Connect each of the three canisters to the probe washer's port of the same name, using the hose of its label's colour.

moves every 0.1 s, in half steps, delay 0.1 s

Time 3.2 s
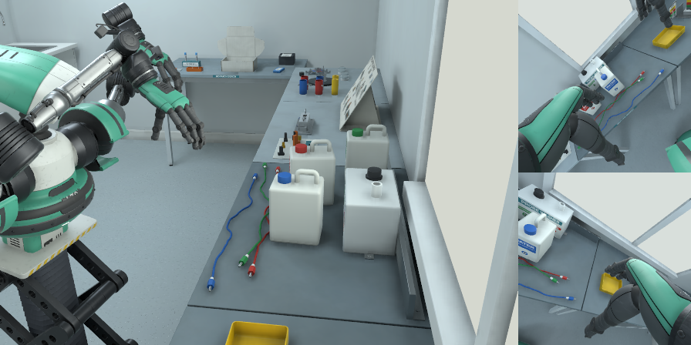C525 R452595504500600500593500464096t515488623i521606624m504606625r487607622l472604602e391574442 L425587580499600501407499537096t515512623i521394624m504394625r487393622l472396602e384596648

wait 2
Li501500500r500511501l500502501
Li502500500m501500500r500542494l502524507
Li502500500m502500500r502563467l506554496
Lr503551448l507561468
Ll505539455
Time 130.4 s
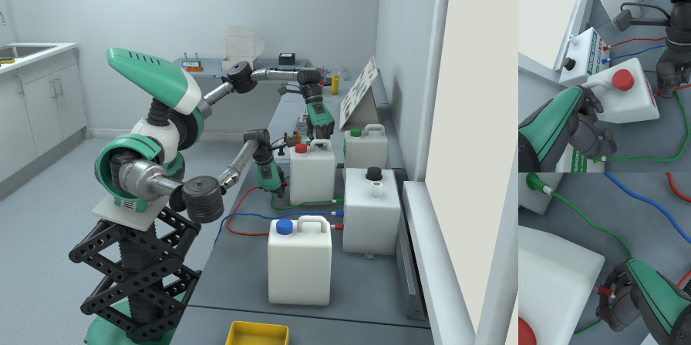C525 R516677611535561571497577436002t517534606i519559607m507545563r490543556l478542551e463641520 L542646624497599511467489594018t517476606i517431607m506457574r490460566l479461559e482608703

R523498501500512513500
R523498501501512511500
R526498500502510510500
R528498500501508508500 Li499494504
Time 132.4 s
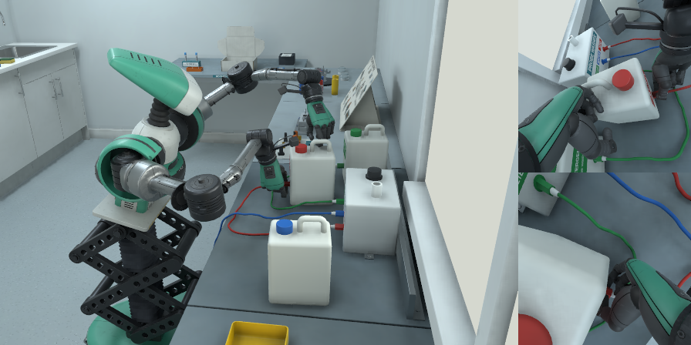C525 R517677612535560571499577436002t517535605i519559608m507545563r490543556l478542551e463640520 L542646624497599510468489594018t517476606i517431607m506457574r490460566l479461559e482608703

hold
Rt502517489i504481488 L500518500
R500498497t500506497i501493497 L499510502505496504500i499491504
R501498496t500499500i500500501 L499500502503490503500
Rt500499500i500501500 L497484503504484501500
Rt500498499i500501499 L498470506503480500500
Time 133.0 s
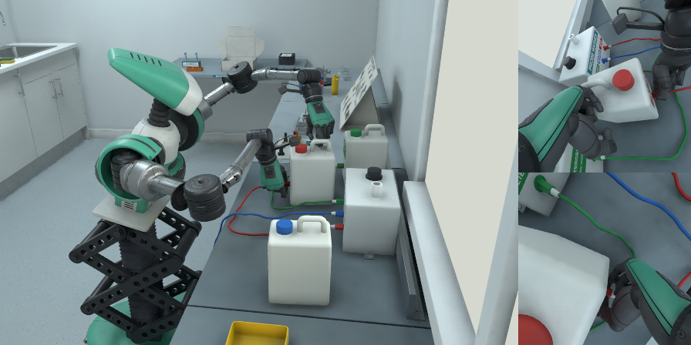C525 R517677611535560572499577436004t517534606i518561609m507545563r490543556l478542551e463640520 L542645624496599511463488592019t517476606i517427609m506457574r490460566l479461559e481607703

Rt500498499i500501499 L495460512501480498500i499500500
R498498496500498500500t501495499i500505499m500499502r500499501l500499501 L492458519498480499500i501506497
R492488488496490499500t500489501i499510499m500499506r500499502l501497503 L490458525498482499500i501507497
R486478476488482498500t500492501m500498507r500498506l500499504 L487464531498482499500
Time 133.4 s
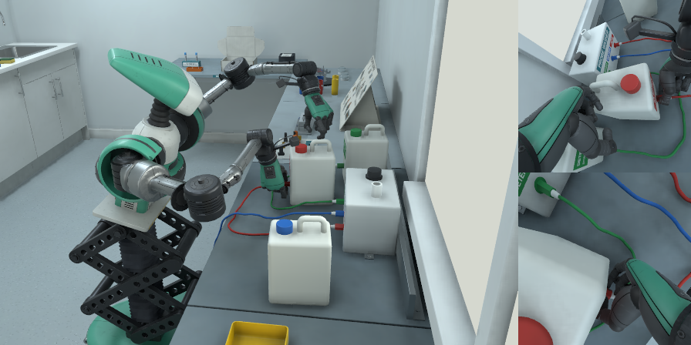C525 R517676610534561572500576435010t517529605i518564608m507544564r490543556l478541551e463640519 L540638627495599510450488586020t517476606i516427609m506457574r490460566l479461559e477603705

R485466459484474497500i499504500m500499507r500499504l500499503 L485470534498480499500i500502499
R485458446481470495500t500501500m500500506r500499507l500500506 L484474538498480499500
R490450437481468495500t500501500r500499505 L484476538498480499500
R494446432481468492500r500499504 L482480540498482499500
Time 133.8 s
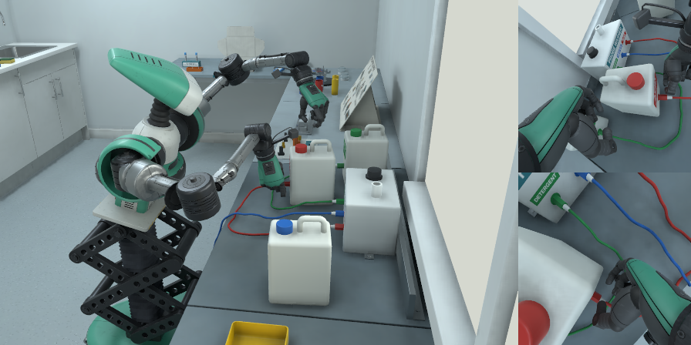C525 R514669601523568570515568429018t517523607i517570608m507543573r490541563l478539557e457635513 L537632635495600508439490579018t517476606i517430608m506457574r490460566l479461559e471601712

R498444431481468492500 L483484543498482499500
R501444430482468490500r500500501 L481486544500480500500
R508444431482470490500 L481488544501480498500
R516442433483470489500 L483490543500480497500
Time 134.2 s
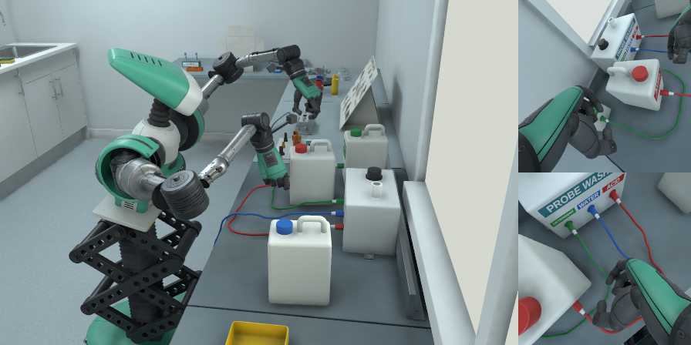C525 R513658587512575565536557426018t517524607i517570608m507544574r490540566l478539559e450631507 L534628644494600507428491569018t517476606i517430608m506457574r490460566l479461559e465602719

R526440441485468487500 L483492543498482499500
R535440448486468486500 L481492544498482499500
R546440457487468484500 L483492546500482500500e477516531
R556440466488468483500 L483492546501480498500e479518529
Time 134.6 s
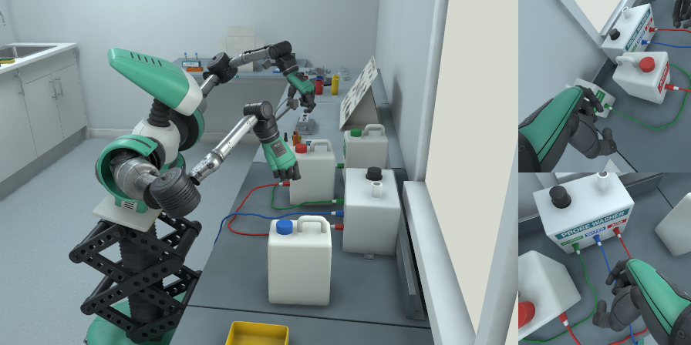C525 R519645574506581558557545432018t517524607i517570608m507544574r490540566l478540559e448628506 L530627653495600505419493559018t517476606i517430608m506457574r490460566l479461559e459604725

R562440476488468483500 L483492546500480497500
R567444482490470481500 L486494545500480497500
R568442486491470480500 L487490547500482500500
R568446486493470481500 L489488545500482500500
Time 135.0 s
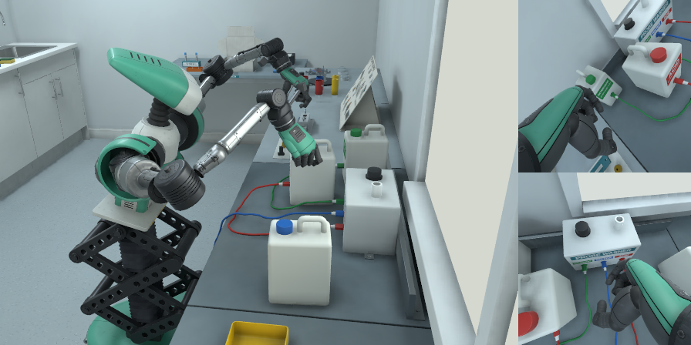C525 R532633569503585553576532444018t517524607i517570608m507544574r490540566l478540559e453624511 L527625662496600504412495547018t517476606i517430608m506457574r490460566l479461559e455608731

R568446486494468479500 L493486546500480497500
R568444486495468478500 L496486546500480497500
R568444484498470477500 L496484546501482498500
R565446481499470479500 L494484545501482498500
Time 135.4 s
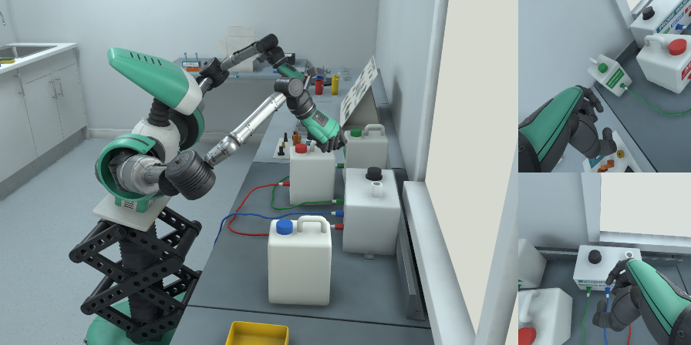C525 R547621566503586550591518463018t517524607i517570608m507544574r490540566l478540559e458621518 L526622672497600503406496534018t517476606i517430608m506457574r490460566l479461559e451610734

R558452483501468477500 L495488540500480497500
R548458485502470478500 L495490535500480497500
R537468489502474481500 L494492526500484500500
R526478490503480487500 L496494517500488500500
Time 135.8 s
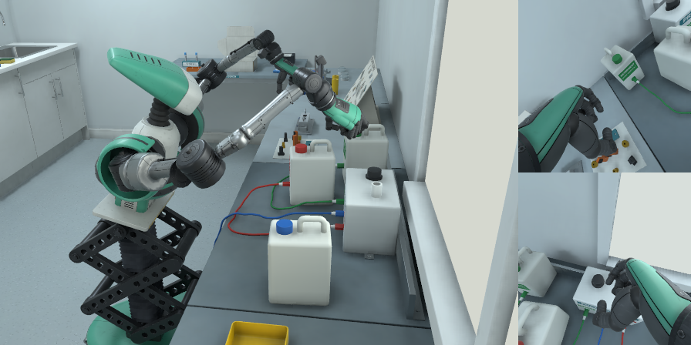C525 R558612563504585552599505483018t517524607i517570608m507544574r490540566l478540559e463618526 L525620680499600503402498521018t517476606i517430608m506457574r490460566l479461559e448612736

R515490494502490491500 L498498509
hold
hold
R498498499500500500500
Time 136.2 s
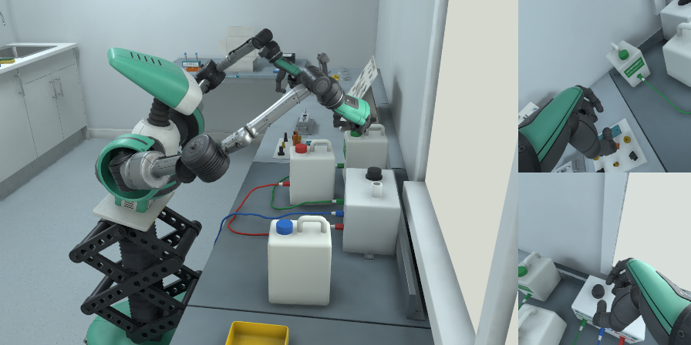C525 R561610562505585553600500490018t517524607i517570608m507544574r490540566l478540559e464617528 L525620681498600502402498517018t517476606i517430608m506457574r490460566l479461559e448612736

hold
hold
hold
B499496500
B498490500
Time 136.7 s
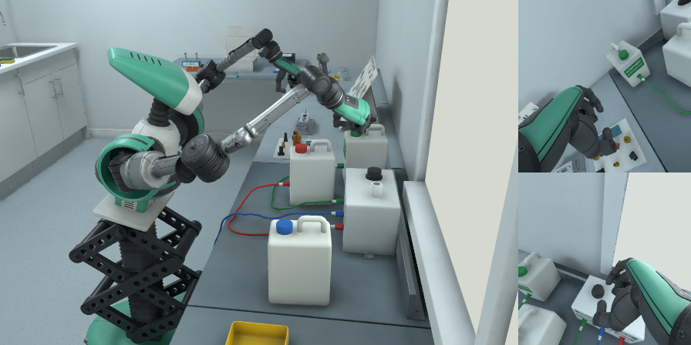C525 R561610562505585553600500491018t517524607i517570608m507544574r490540566l478540559e464617528 L525620681498600502402498517018t517476606i517430608m506457574r490460566l479461559e448612736

B496482501
B494474501
B492467501
B491461501
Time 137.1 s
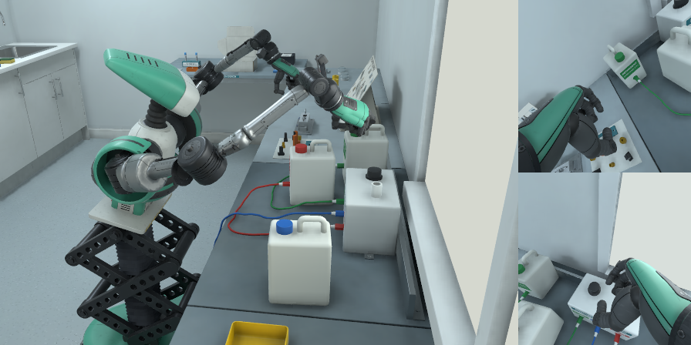C525 R558610555505585553600500491018t517524607i517570608m507544574r490540566l478540559e460617519 L522620674498600502402498517018t517476606i517430608m506457574r490460566l479461559e444612727

B490455501
B488450501
B487446502
B487443502
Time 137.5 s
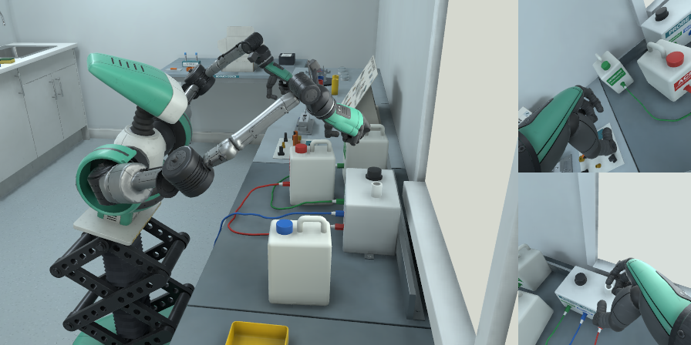C525 R551610537505585553600500491018t517524607i517570608m507544574r490540566l478540559e453617500 L514620656498600502401498517018t517476606i517430608m506457574r490460566l479461559e435612708

B486440502
R500500500 B486438501
B485437502
B486438502
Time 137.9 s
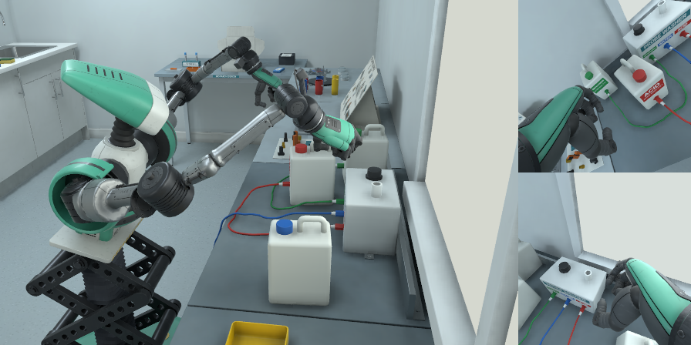C525 R540610511504585553600500492018t517524607i517570608m507544574r490540566l478540559e444617476 L502620630498600502401498516018t517476606i517430608m506457574r490460566l479461559e425612684

B486439502
B487442501
B487445502
B488449501
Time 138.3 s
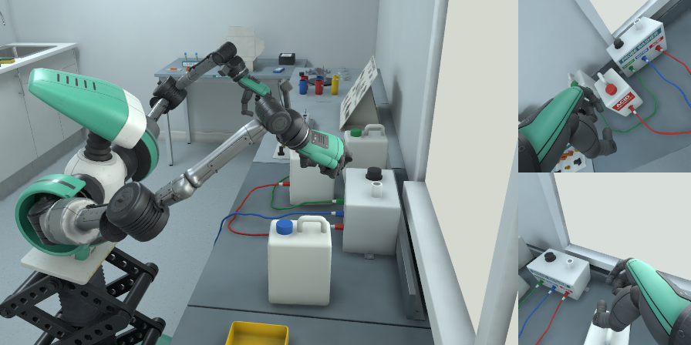C525 R532610490504585553600500492018t517524607i517570608m507544574r490540566l478540559e435617453 L494619609498600503401498516018t517476606i517430608m506457574r490460566l479461559e415612661

B489454501
B491460501
B492466501
B494473501
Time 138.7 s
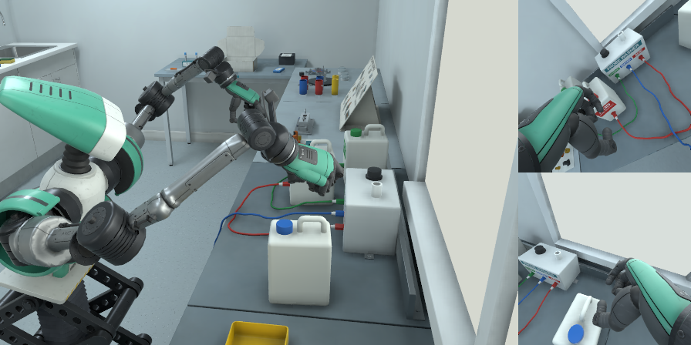C525 R524610472504585553600500492018t517524607i517570608m507544574r490540566l478540559e429617437 L486619590498600503401498515018t517476606i517430608m506457574r490460566l479461559e408612644

B495480501
B497488501
hold
hold
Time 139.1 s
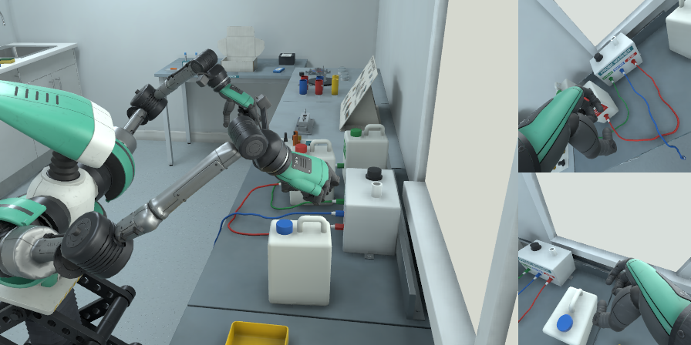C525 R522610466504585553600500493018t517524607i517570608m507544574r490540566l478540559e426617431 L483619585498600503401498515018t517476606i517430608m506457574r490460566l479461559e406612639

hold
hold
hold
hold
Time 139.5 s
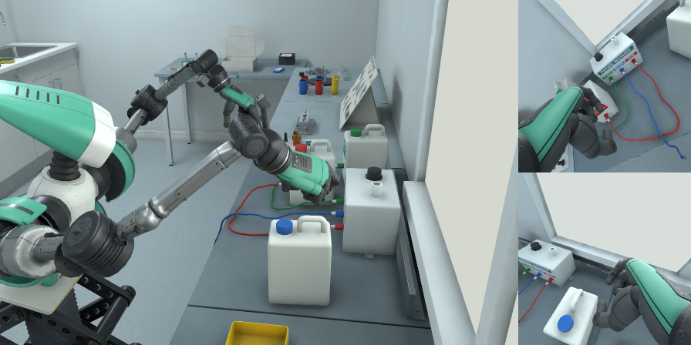C525 R522610468504585553600500493018t517524607i517570608m507544574r490540566l478540559e427617432 L484620586498600502401498515018t517476606i517430608m506457574r490460566l479461559e406612639

hold
hold
R513518497
R525538495
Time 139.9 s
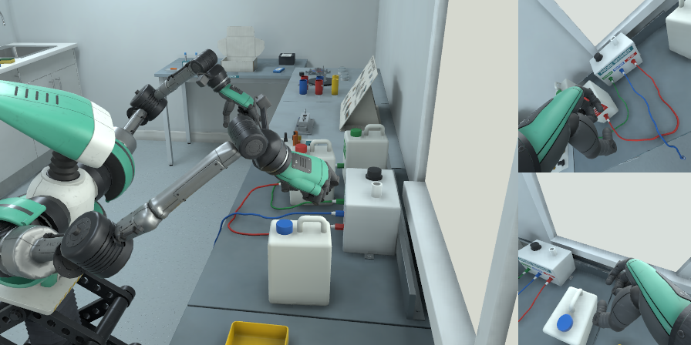C525 R523611467504585553600500493018t517524607i517570608m507544574r490540566l478540559e427617432 L484620586498600502401498515018t517476606i517430608m506457574r490460566l479461559e406612639

R538562492
R545576493
R546590491
R540596492
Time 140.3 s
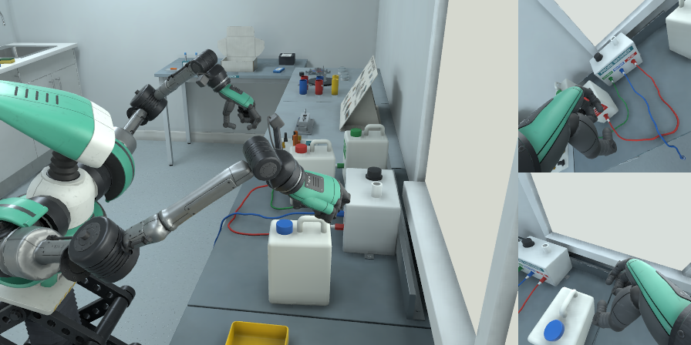C525 R531623466504585553600500493018t517524607i517570608m507544574r490540566l478540559e430624434 L484620586498600502401498515018t517476606i517430608m506457574r490460566l479461559e406612639

R526604493498502499500
R509606495
R486606499
R467602502
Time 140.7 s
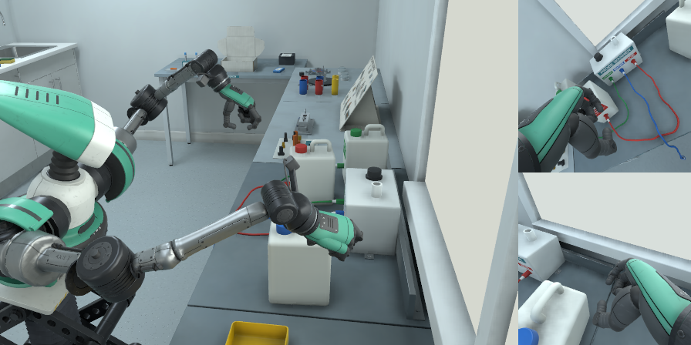C525 R535645465504585553600500492018t517524607i517570608m507544574r490540566l478540559e429636428 L484620586498600502401498515018t517476606i517430608m506457574r490460566l479461559e406612639

R454600506
R450594508
R454584509
R464572509500500500500
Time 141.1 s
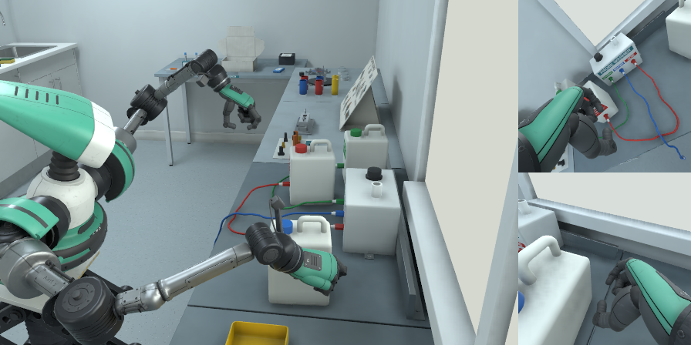C525 R526666466505585553600500492018t517524607i517570608m507544574r490540566l478540559e419647416 L484619586498600502401498515018t517476606i517430608m506457574r490460566l479461559e406612639

R478558508
R489542507
R496522505
hold
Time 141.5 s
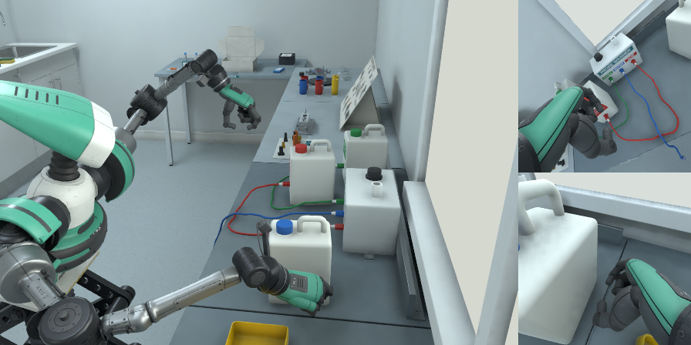C525 R522677467505585553600500492018t517524607i517570608m507544574r490540566l478540559e416651414 L484620586498600502401498515018t517476606i517430608m506457574r490460566l479461559e406612639

hold
hold
hold
R499514504
R499526507
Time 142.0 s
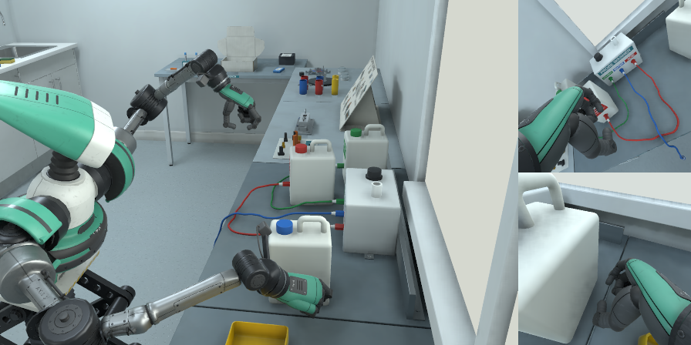C525 R522678468505585553600500492018t517524607i517570608m507544574r490540566l478540559e416652414 L484620586498600502401498515018t517476606i517430608m506457574r490460566l479461559e406612639

R500526516500502500500
R501516521
R501508530
R502502533
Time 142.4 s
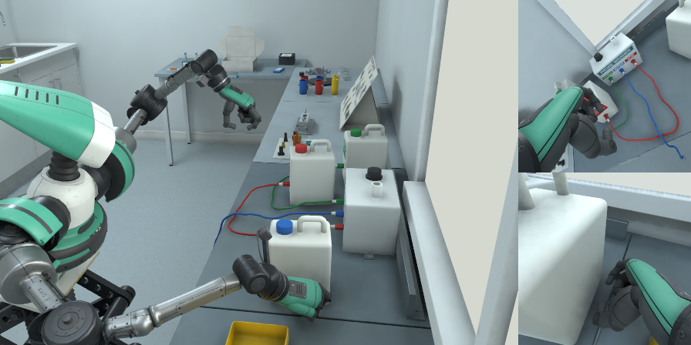C525 R522682472505585553600500491018t517524607i517570608m507544574r490540566l478540559e417653415 L484620586498600502401498515018t517476606i517430608m506457574r490460566l479461559e406612639

R500498531
R495498527
R494498539502498501500
R491498555502496501500
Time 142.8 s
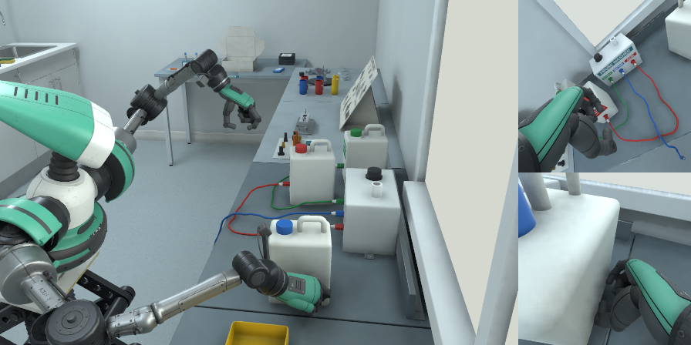C525 R522682475505585553599501489017t514525605i517572607m507544574r490540566l478540559e418653416 L484619584498600503401498516018t517476606i517430608m506457574r490460566l479461559e406612639

R486498574500494500500t503498501i500498500
R481498588t503498501i500499500
R479498597500492500500t504501501i501495499m500500499r500500499
R479498591500492500500t504506500i502490498m500500497r500500497l501500498
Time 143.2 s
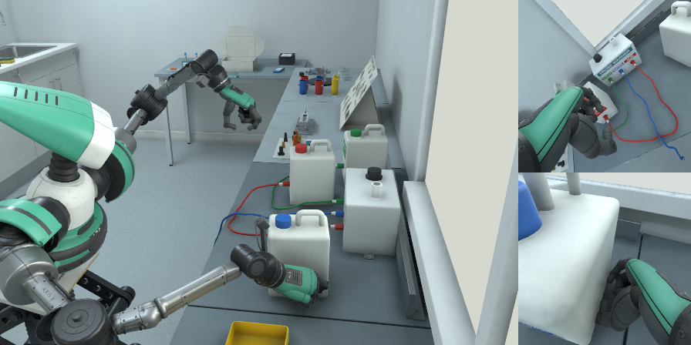C525 R520682485505585553600500491017t514526605i516574607m507544574r490540566l478540559e420653418 L484619585498600503401498515018t517476606i517430608m506457574r490460566l479461559e406612639

R481498586t504510498i502486496
R480500587500494500500t504510497i503485495m500500497r500500497l501500497
R479498591500492500500t503507498i502488496m500500497r500500497
R477498590t502500501i501493499m500500497r500500497l500500498
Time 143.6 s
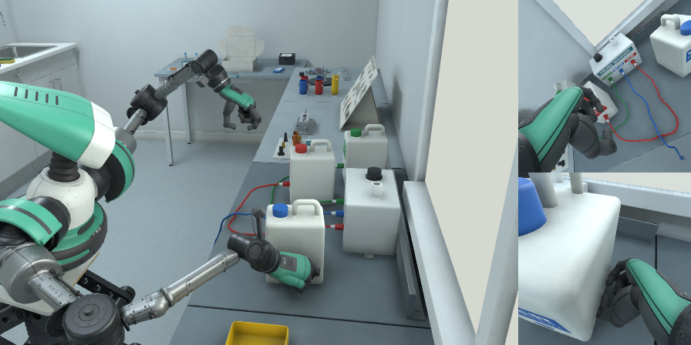C525 R517683499503585553600501492002t517537602i518564604m507544569r490540562l479540556e423654422 L484619585498600503401498515018t517476606i517430608m506457574r490460566l479461559e406612639

R480494584501492498500t501495502i500497501m500500497r500500497l500500498
R485494571501492498500t499487504i498507505m500500506r500500502l500500502
R490496559t499488503i498508504m500500506
R489496554i499508504
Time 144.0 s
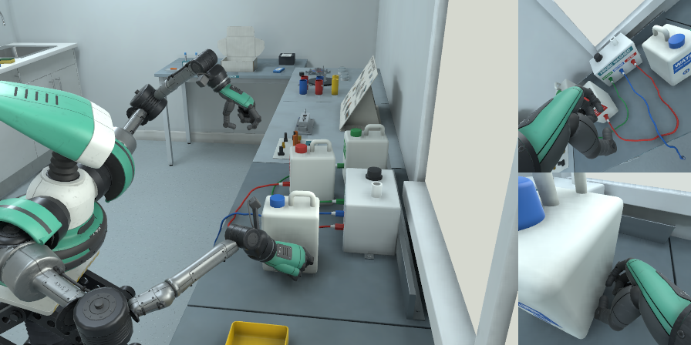C525 R515682507503584554600501494016t516525606i517569605m507543573r490540563l479540557e426654426 L484619585498600503401498515018t517476606i517430608m506457574r490460566l479461559e406612639

R493498543i499506504r500500502l500500502
Rt501498501r500500502l500500502
Ri499504504
Ri499503504r500500502
